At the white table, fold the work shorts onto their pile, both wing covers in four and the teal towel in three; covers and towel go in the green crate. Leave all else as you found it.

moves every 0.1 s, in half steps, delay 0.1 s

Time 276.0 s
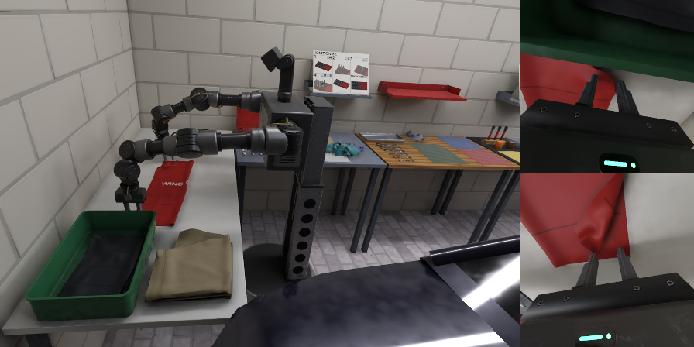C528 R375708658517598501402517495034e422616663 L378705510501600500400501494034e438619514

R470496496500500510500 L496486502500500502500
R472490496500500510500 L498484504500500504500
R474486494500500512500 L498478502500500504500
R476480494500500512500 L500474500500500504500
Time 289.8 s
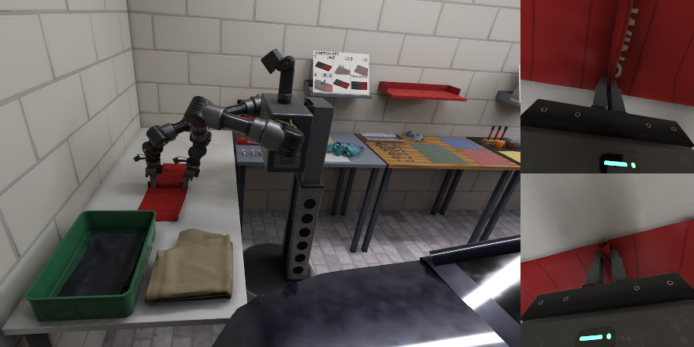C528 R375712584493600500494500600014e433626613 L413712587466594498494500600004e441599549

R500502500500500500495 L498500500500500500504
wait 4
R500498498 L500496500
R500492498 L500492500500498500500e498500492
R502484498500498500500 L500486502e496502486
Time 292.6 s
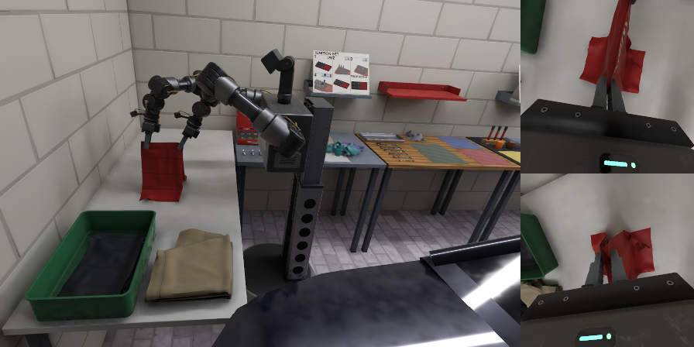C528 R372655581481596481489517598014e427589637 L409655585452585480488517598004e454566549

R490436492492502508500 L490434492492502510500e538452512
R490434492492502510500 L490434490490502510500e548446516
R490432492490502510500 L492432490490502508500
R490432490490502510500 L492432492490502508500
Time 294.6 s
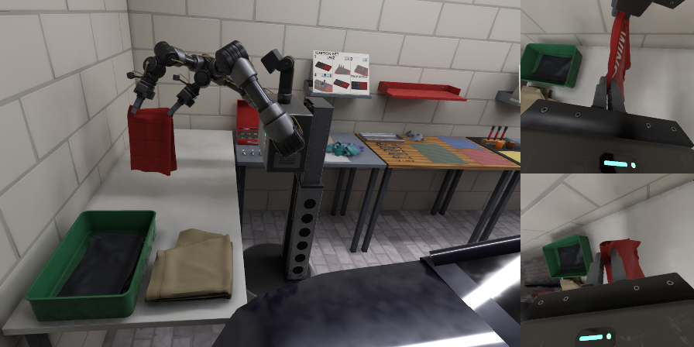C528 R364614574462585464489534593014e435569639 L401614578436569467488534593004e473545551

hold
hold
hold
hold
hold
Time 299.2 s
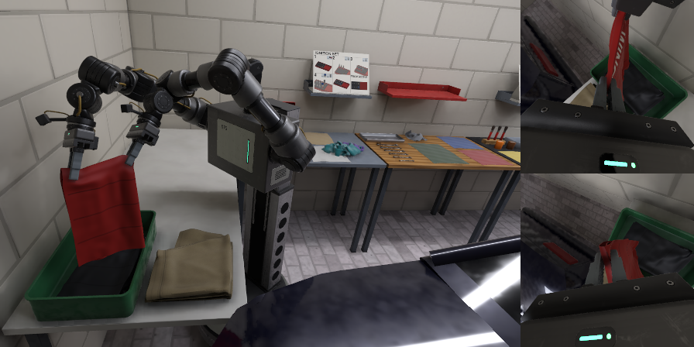C528 R379613426494585448432535564014e391569520 L405613452472569433431534564004e476545477

hold
R496500498498504500500 L500500494498502500500
R494498496496506500500 L500498490498506500500e510492500
R492498492496510498500 L500498484496510498500e516486498
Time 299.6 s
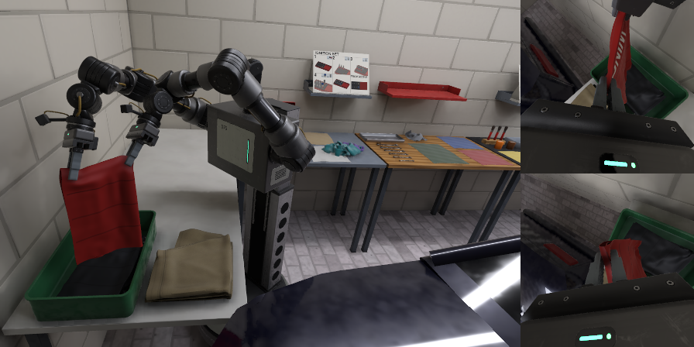C528 R378613425494585448433535565014e391569521 L404614451472569433432535565004e477545477

R490500490494514498500 L500498480496514498500e518486490
R486500488492520500500 L500498472494518496500e522490476
R480500484492522498500 L500498464492522496500e524492466
R478498480490526498500 L498498458490526496500
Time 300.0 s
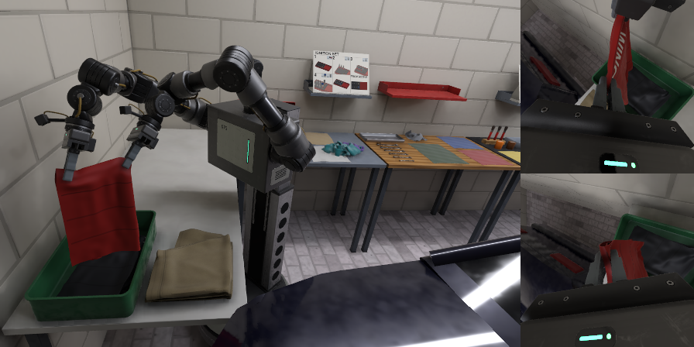C528 R376613423488583445441539571014e390570520 L404613446466567434441539571004e480543475

R478498478488530498500 L498498452490528496500e528500440
R478498478488532498500 L496498448490530496500
R478500478488532500500 L494498446490530496500
R478500480488530502500 L494500446490530496500
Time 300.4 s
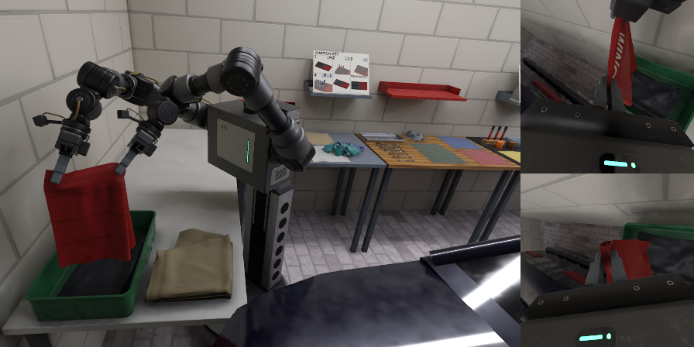C528 R371613418478579442458546578014e391572518 L403613436455564438458546578004e486542463

R478500482488528502500 L494500444490528498500
R478500482490528502500 L492500446490526500500
R480502480490528502500 L490502446490526500500
R484504480490530504500 L492504446490528500500
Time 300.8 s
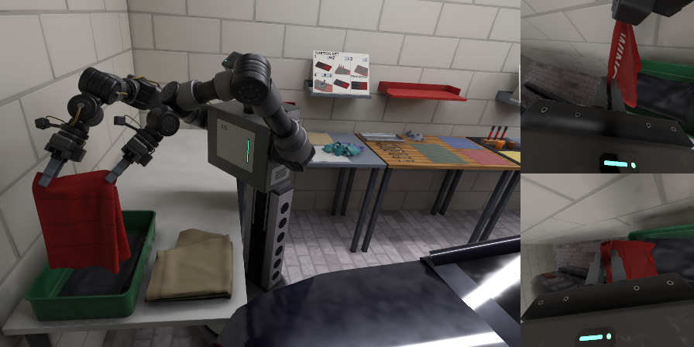C528 R366613414465574442475552582014e395575514 L402613424444561444475552581004e494545451

R486508480490530504500 L492506448490528500500
R490518476492522502500 L496516452492520498500
R494528472494512500500 L498526460496510498500
R496538476 L500538470498504496500e500532466
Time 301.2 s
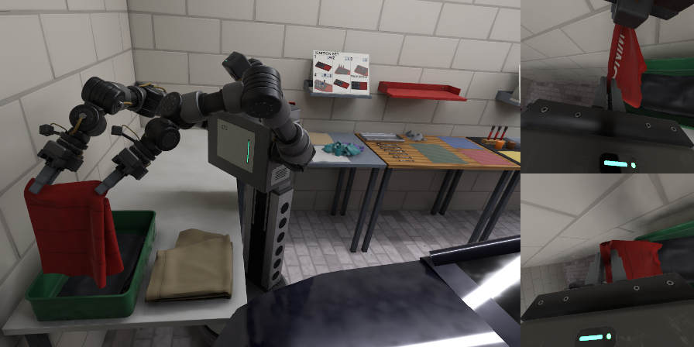C528 R364616409455570445489557581014e403579508 L401616413436558450488557581004e500549439

R498546480 L500544476e494540464
R500544484498500500500 L500544484498500498500e492542466
R500538486 L502540488e490534476
R500530490 L502532494e492522486
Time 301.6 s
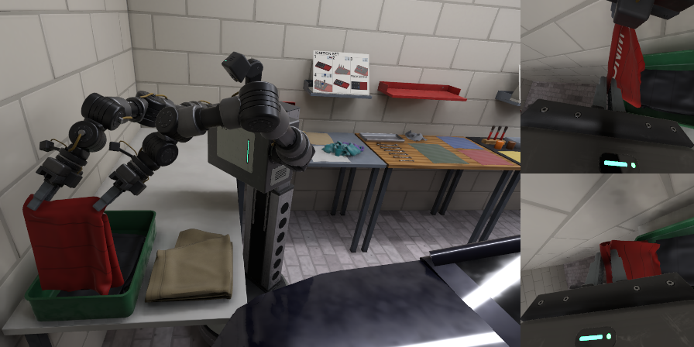C528 R364625405454569444490558581014e406585503 L401625409437559450490558581004e500557432

R502526492 L502526498500498498500
R502520494 L502518498
R500514496 L500514500
R500506498 L500508500
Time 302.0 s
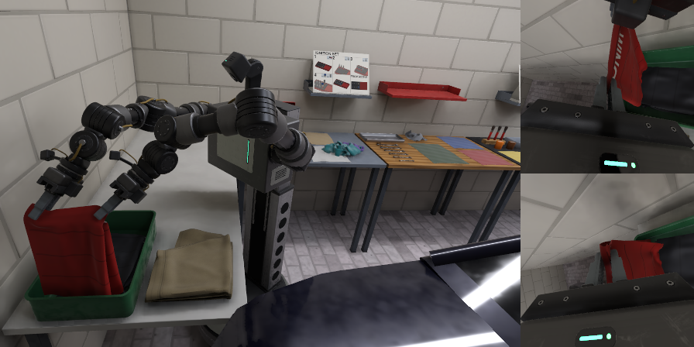C528 R364631403454569444490559580014e406589502 L401630408438560449490558581004e498561430

hold
hold
L502498502
hold
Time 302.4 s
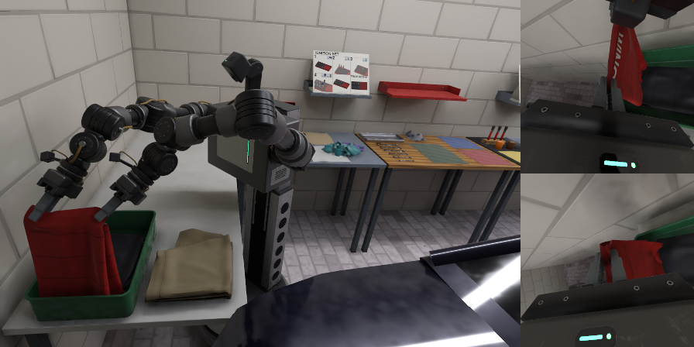C528 R364631403454569444490559580014e406590502 L401631408438560449490558581004e498561430

hold
hold
hold
R500500500
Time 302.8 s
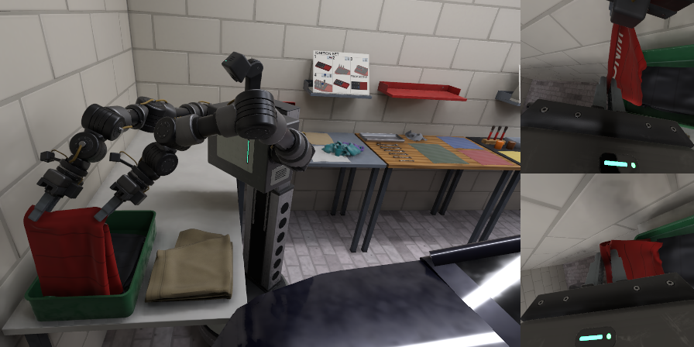C528 R364631403454569444490559580014e406590502 L401631408438560449490558581004e498561430

hold
hold
hold
hold
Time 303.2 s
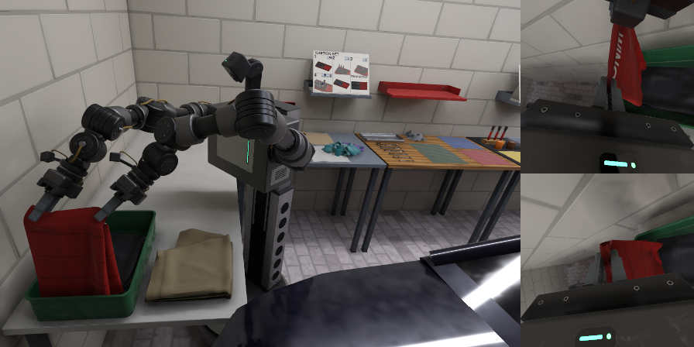C528 R364631403454569444490559580014e407590502 L401631408438560449490558581004e498561430

hold
hold
hold
R498502504500498498500 L500502504
R498506508 L500506508
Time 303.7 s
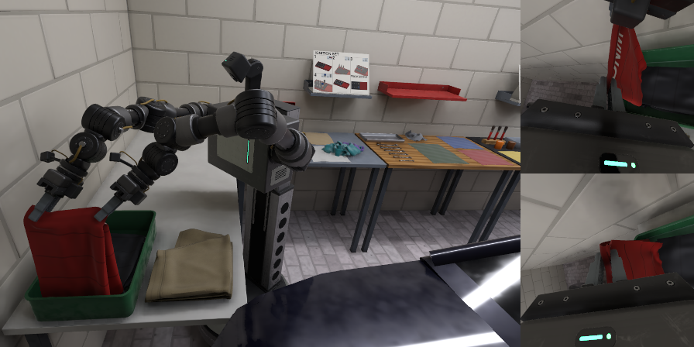C528 R364631403454569444490559580014e407590502 L401631408438560449490558581004e498561430

R498512512 L500512512
R498518514500498498500 L498516514500500498500
R496522518502498496500 L498522518500498498500
R498526522502498496500 L498524524502498498500
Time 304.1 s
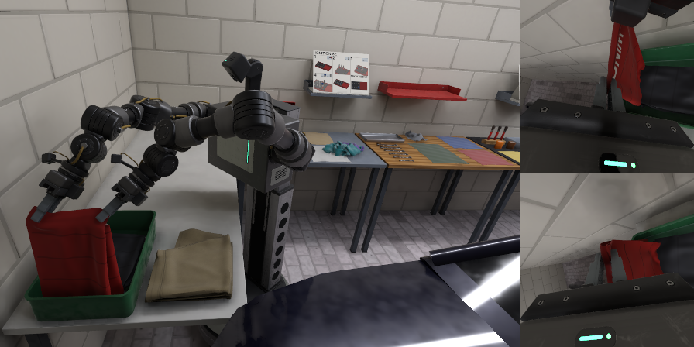C528 R364634405456570444490559580014e400589505 L401634410438560449490558581004e496562430

R498530528502496496500 L498530528502498496500
R496534532504496494500 L498532530504498494500
R496536534506496492500 L496536534506496494500
R496538536508494492500 L498536536508494492500
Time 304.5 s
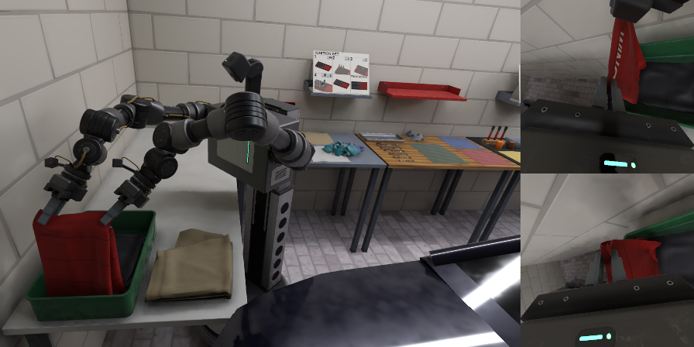C528 R363640411459572444490557581014e390591510 L400640415441563449490557582004e491564432

R496538536510494490500 L498538538508494490500
R496536536510494490500 L496536538508494490500
R496536538508494492500 L496536538508494492500
R496536540508494492500 L496536538508494492500
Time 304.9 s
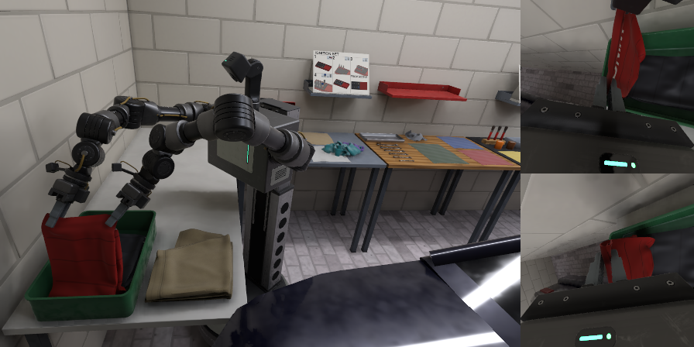C528 R362648418466578447490553584014e383594515 L399648423447569451490553584004e483567436

R496536538508494490500 L496536538508496490500
R496538538508494490500 L496536538508496490500
R496536538508494492500 L498536538508494492500e468512526
R498536538510494492500 L498536538508494492500
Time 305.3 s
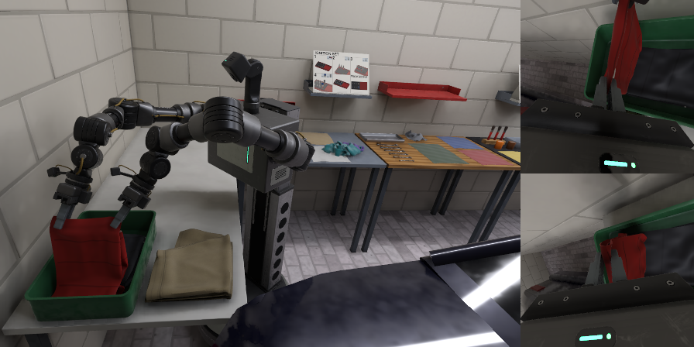C528 R361656426474583451489548587014e375597521 L398656431453575453490548587004e476570440

R498536538510496492500 L496536540508496492500
R496536538508498494500 L496536538508498494500
R496536536508498496500 L496538538510498494500
R496538538508498496500e482510520 L496536538510498494500
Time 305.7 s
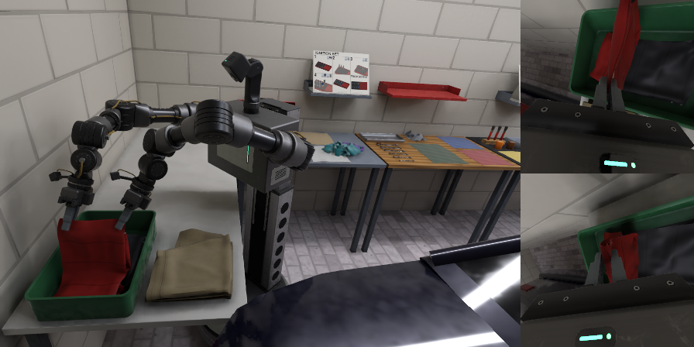C528 R360663434479587455489543589014e371600526 L397664439459580456489543590004e470574445

R498536538508498494500 L498536538508498494500
R498536538508498494500 L498536538508498494500
R496536538508498496500 L496536538508496494500
R496536538508498496500 L496536538508496494500
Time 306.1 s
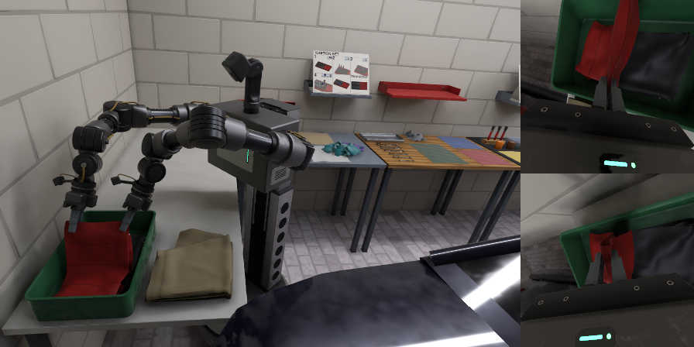C528 R359671442483590460489538592014e367603530 L396671447463584461489538592004e465579447

R496536538510498494500 L496536538508498494500
R496536538510498494500 L498536540508498494500
R496534540508498496500 L496534540508498494500
R498534540506496496500 L496534540508498494500e482542508
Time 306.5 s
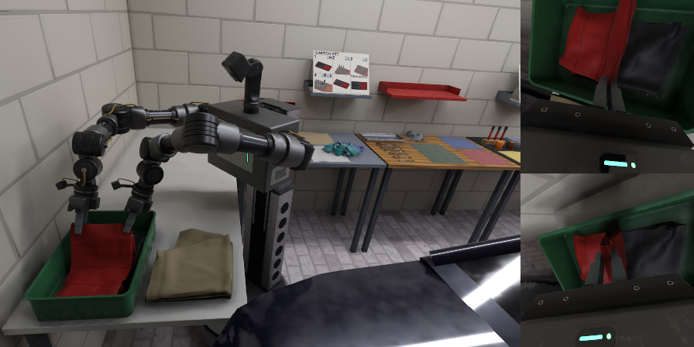C528 R358679450487593466489533594014e364607534 L395679455468588465488533594004e460585451

R496534540506498494500 L496532540508498494500e482544508
R496534538508498494500 L498534538506498494500
R496532540508498494500 L496534538506498494500
R498532540506498494500 L496534540508498494500
